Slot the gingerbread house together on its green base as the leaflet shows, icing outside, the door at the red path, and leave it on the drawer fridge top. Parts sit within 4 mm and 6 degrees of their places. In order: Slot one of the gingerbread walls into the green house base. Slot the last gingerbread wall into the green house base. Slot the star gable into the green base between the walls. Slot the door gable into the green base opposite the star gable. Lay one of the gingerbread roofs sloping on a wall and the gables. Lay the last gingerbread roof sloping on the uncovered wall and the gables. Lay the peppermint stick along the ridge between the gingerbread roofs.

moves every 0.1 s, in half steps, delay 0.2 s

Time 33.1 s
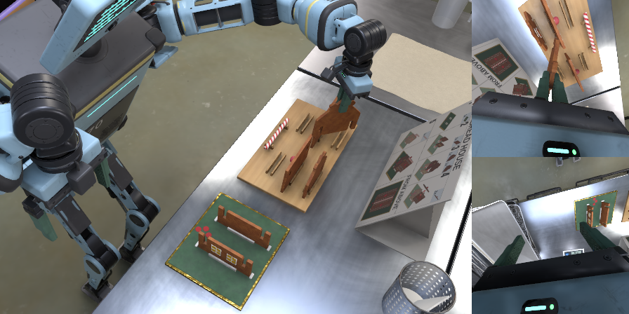C550 R446660349501600499551500586110e381641332 L579702460500600500477500597007e531663518

L471500456500538500500
L471500456500538502500
L471500456500538502500
L471498454498540500500
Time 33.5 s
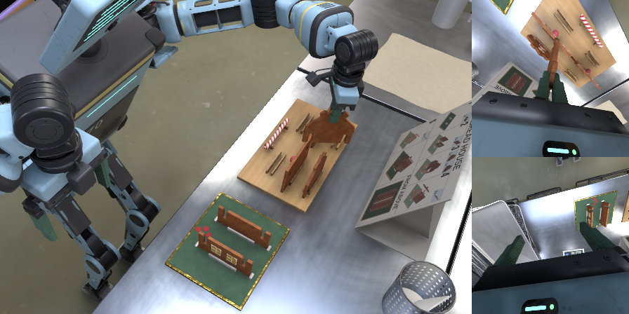C550 R446660349501600499551500586110e381641332 L573702452500600500503500600007e531663514

L471500456498538500500
L469500456500538500500e496494474
L469500456500538500500e498494468
L471498456500538500500e496494468
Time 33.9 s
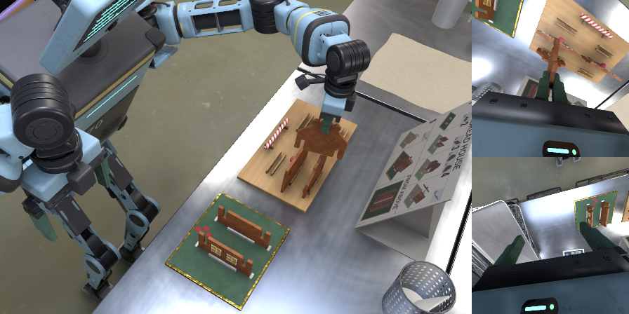C550 R446660349501600499551500586110e381641332 L566702441499600500535500594007e531663507

L471502456500538500500
L471498456500538500500
L469500456500540500500
L469500456500540500500
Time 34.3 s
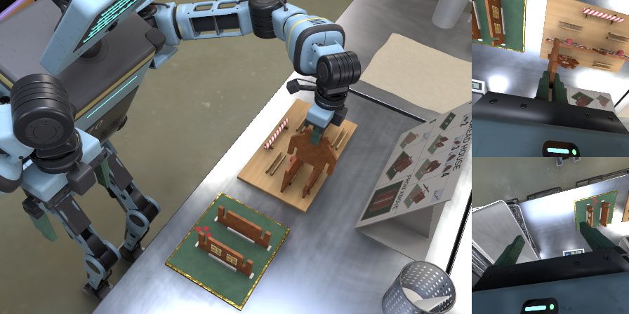C550 R446660349501600499551500586110e381641332 L559702431500600500560500580007e530662500

L471500456500538500500
L471500456500538500500
L471498454500538500500
L471500454500538500500
